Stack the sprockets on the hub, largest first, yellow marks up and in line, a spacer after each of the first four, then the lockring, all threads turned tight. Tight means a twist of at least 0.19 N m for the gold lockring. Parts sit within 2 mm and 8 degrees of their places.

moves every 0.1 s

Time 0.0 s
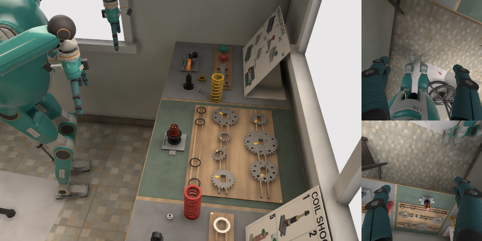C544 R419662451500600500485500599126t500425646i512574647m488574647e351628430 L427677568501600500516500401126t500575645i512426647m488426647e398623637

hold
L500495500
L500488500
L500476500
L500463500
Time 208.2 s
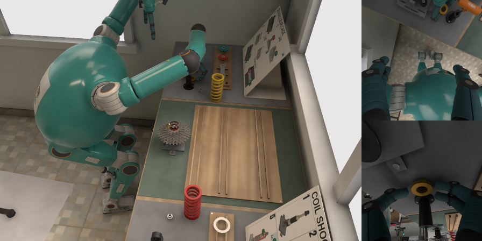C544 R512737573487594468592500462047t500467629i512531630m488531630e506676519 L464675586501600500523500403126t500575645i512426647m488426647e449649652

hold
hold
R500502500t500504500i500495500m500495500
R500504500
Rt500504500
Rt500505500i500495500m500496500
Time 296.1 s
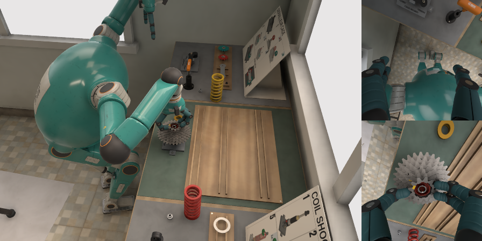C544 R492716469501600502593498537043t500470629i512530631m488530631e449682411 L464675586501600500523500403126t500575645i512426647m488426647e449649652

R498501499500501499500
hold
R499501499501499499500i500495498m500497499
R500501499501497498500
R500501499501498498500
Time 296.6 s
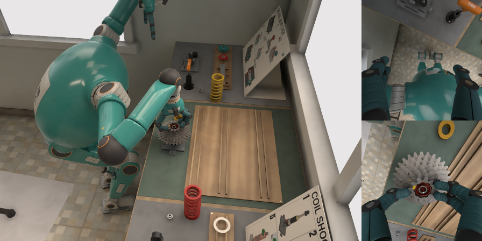C544 R492717469504600503592495538043t500470629i512530631m488530631e447683411 L464675586501600500523500403126t500575645i512426647m488426647e449649652

R500501500501501498500
R500501500501501498500
R500501500501501498500
hold
hold
hold
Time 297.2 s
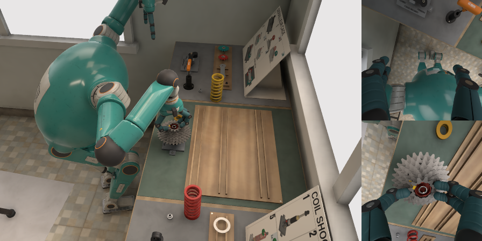C544 R492717469507600504593492537043t500470629i512530631m488530631e445683410 L464675586501600500523500403126t500575645i512426647m488426647e449649652

R500501500499500499500
R500501500498500498500
R500501500499499498500
R500502500500498498500
hold
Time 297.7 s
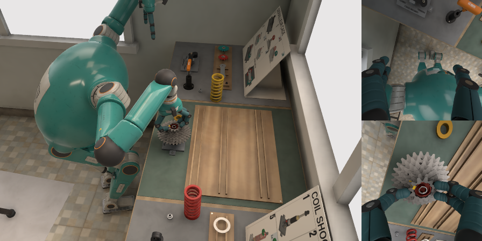C544 R492717469510599503592490538043t500470629i512530631m488530631e445683410 L464675586501600500523500403126t500575645i512426647m488426647e449649652

R500502500501501499500
hold
hold
Rt500502500i500496499m500497500
Rt500501500i500499500m500499500
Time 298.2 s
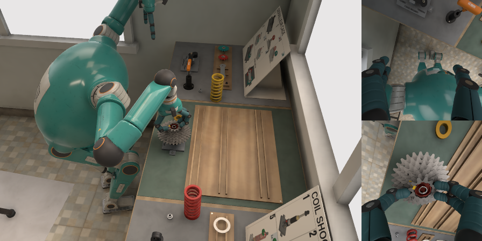C544 R492717469511599503592489537043t500470629i512530631m488530631e444684410 L464675586501600500523500403126t500575645i512426647m488426647e449649652

R501501500t500499500i500501500m500501500
Rt500498500i500502500m500502500
Rt500496502i500504502m500504502
R500501500t500496503i500504503m500504503
Ri500503503
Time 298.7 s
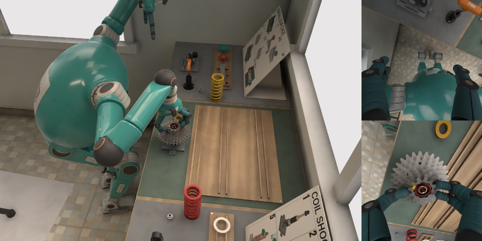C544 R492717469511599503592489537049t500468629i512534633m488534633e444684410 L464675586501600500523500403126t500575645i512426647m488426647e449649652

Rt500497503
Rt500497503
Rt500496503
hold
Rt500495503
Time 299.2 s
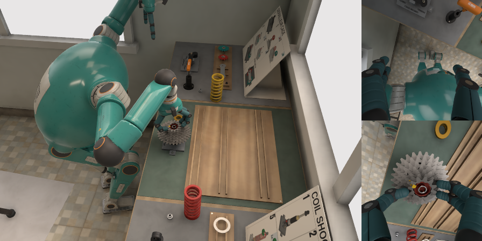C544 R492716469510599503592489537051t500467630i512535634m488535634e445684410 L464675586501600500523500403126t500575645i512426647m488426647e449649652

R500502500
R500501500t500495503
hold
hold
Rt500500501
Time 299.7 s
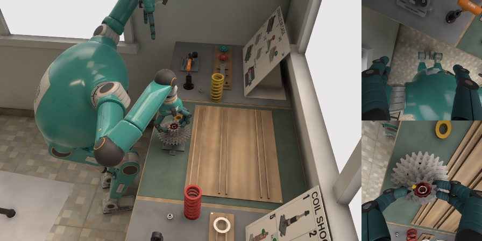C544 R492717469510599503592489537054t500464633i512535634m488535634e445684410 L464675586501600500523500403126t500575645i512426647m488426647e449649652

Rt500501500
hold
hold
hold
R500496500499500502500t500508497i500491497m500491497
